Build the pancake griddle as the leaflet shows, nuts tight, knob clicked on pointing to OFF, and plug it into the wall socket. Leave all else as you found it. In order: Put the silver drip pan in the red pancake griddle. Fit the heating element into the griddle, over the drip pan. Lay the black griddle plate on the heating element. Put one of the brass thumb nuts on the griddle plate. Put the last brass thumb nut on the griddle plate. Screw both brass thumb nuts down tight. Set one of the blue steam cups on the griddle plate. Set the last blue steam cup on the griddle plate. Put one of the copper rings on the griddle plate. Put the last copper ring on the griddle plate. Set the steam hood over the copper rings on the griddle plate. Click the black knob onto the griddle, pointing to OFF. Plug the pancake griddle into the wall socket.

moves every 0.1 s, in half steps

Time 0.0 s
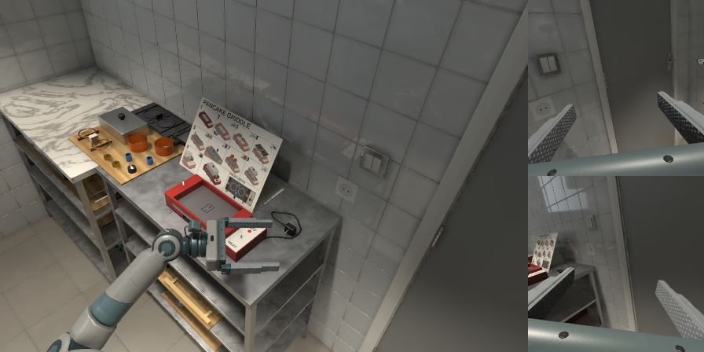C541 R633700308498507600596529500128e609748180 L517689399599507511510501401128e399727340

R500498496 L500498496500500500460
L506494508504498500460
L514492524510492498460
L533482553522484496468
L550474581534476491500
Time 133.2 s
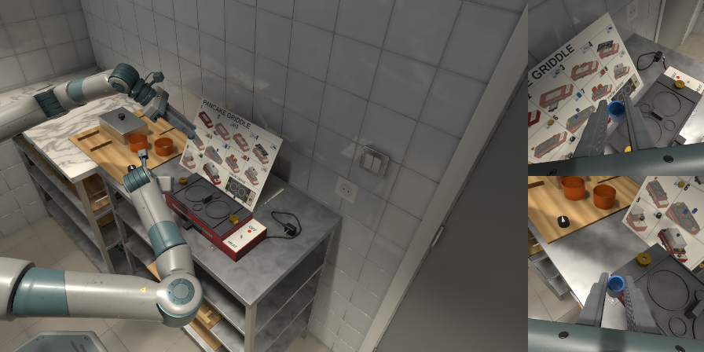C541 R425716478498570571600500503025e461690355 L451678503571571506508499400024e329664522

R594486394498500500500e501468360 L569602439502480500500
R606486410 L569604441502480500500
R617482428 L565608443500478500500
R627482451 L557610449500480498500
R633484473500502500500 L549614455500480498500
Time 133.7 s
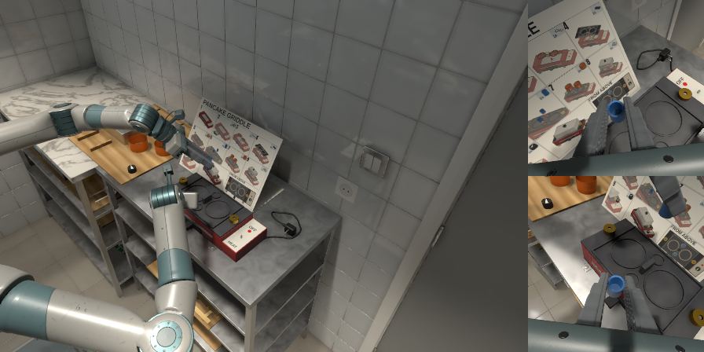C541 R448713459497571571600500504025e460684330 L466700491568571516523500403024e343674511

R636484495 L537608467500484498500
R630486509 L524594478500490500500
R608486516500502498500 L510572488500494500500
R578490516 L502548494
R544492511 L498524498
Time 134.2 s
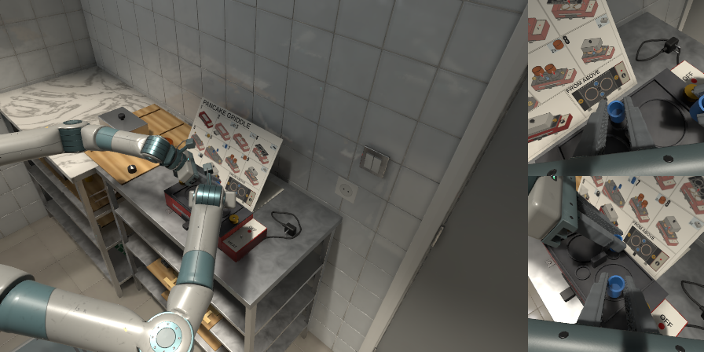C541 R474711460497571571600501503025e461683331 L472719486567571522531500405024e348685504

L496510498
hold
hold
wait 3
L496496500
R494496502 L494496502
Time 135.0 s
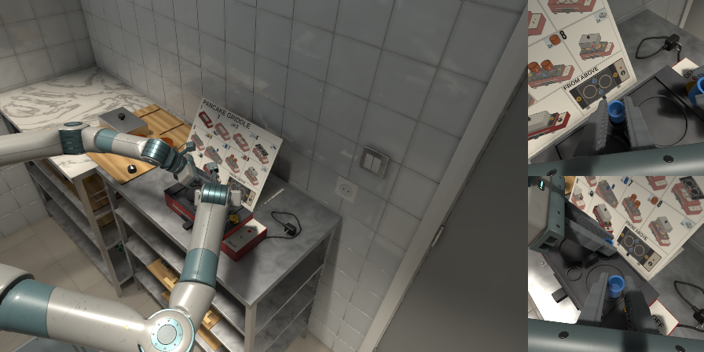C541 R477710461498571571600500502025e461683332 L472721486567571522531500405024e348686503

R494496504 L494496504
L494496504
hold
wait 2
L496500498
L496506498
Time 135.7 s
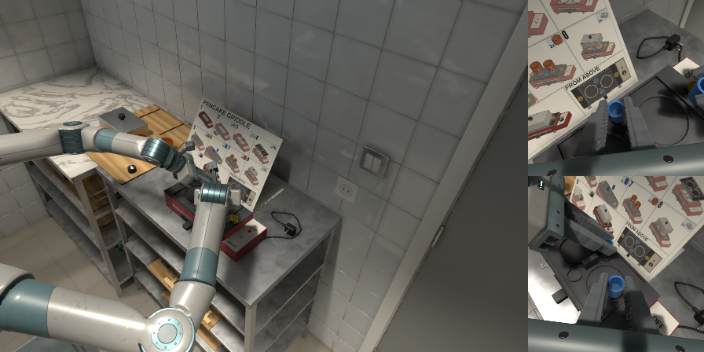C541 R476710461498571571600500502025e461683333 L472721487567571522531500405024e348686504

L496512496500502500500
L496516496
L496516498
L496516498
L496512500
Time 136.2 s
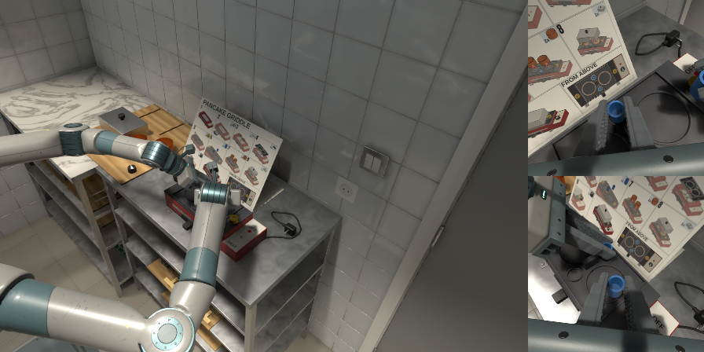C541 R476710461498571571600500502025e461683333 L471724486567571521530500405024e347688504

L496508500
hold
hold
hold
L498498500500500500500
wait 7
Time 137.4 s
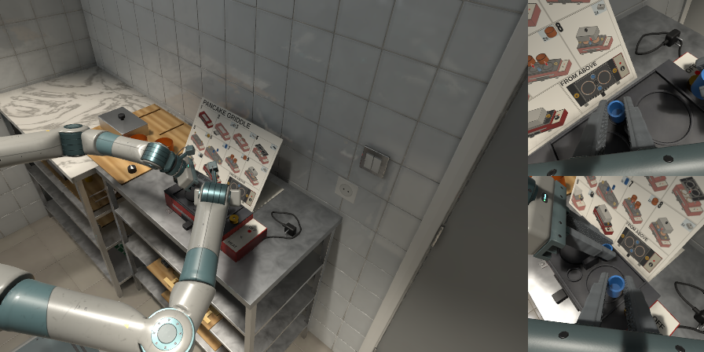C541 R476710461498571571600500502025e461683333 L472725486568571521530500405024e347688504

L496498500500500500512
hold
hold
hold
L496494500
L494490498
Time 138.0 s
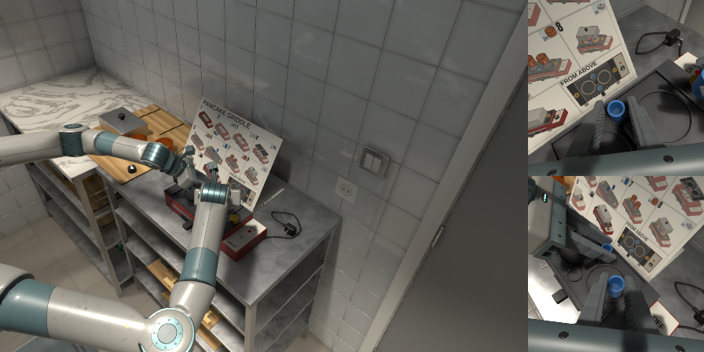C541 R476710461498571571600500502025e461683333 L471725486568571521530500405036e347688504

L492478498
L484456502
R494496500500502500500 L474436515
R486494504500506500500 L457432539500496500500
R472488513500514500500 L439442565500494500540
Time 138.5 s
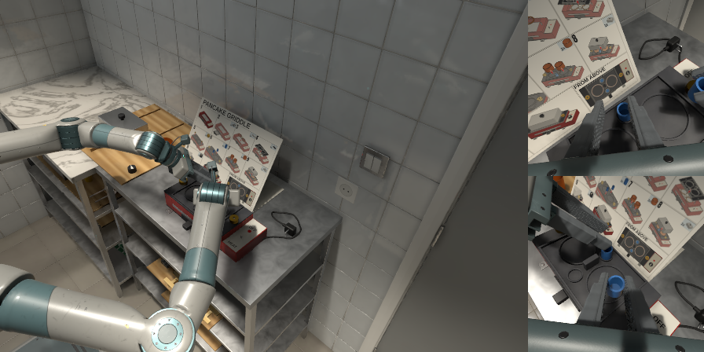C541 R475710462500571571600500500025e461683333 L467715490567571522531500405036e345684507

R454484523500528500500 L424460588500490500540
R437482531500538500500 L414474602500490500540
R427488535500544500500 L410488608500490500525
R425498536500546500500 L408496608500490500500
R429516533500546500500 L408504610500488500500
